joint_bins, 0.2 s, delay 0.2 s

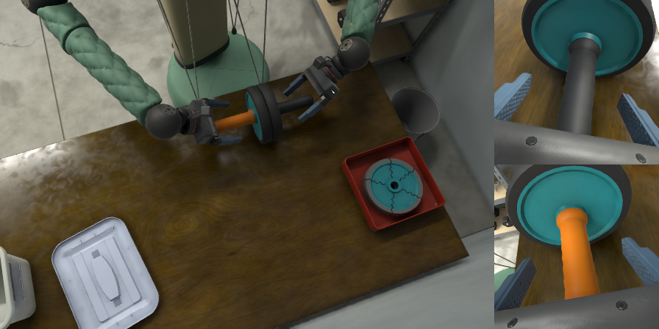R joints -17 28 0 110 80 -69 106, 521 -270 92, 24 79 -56, 96 -29 0, 105. L joints 19 27 -52 99 -104 52 -84, 581 -81 84, -4 -82 -56, -90 28 -34, 106. Torso joints 901. Base. Camera 891 -505 1039, -24 20 -95, 58 81 2

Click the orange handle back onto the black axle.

124 135 139 139 135 122 136 255 130 136 133 141 131 134 137 255 128 128 128 128
